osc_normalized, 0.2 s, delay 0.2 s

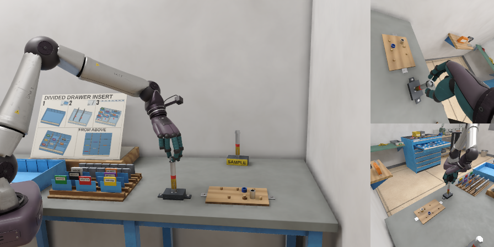R 569 37 145, 0 0 -100, 17 -99 0, 27, tips 15 26 124, 24 68 125, 7 68 125, -10 41 64, -22 39 59. Base. Camera 247 -913 473, 36 91 -21, 93 -37 -4

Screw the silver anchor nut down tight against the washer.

[0.004, -0.003, 0.008, -0.002, -0.005, 0.564, 0.44, 0.000, 0.000, 0.000, 0.000, 0.000, 0.000, 0.000, 0.000, 0.000, 0.000, -0.001, 0.006, 0.000, 0.000, 0.000, 0.000, 0.000, 0.000]
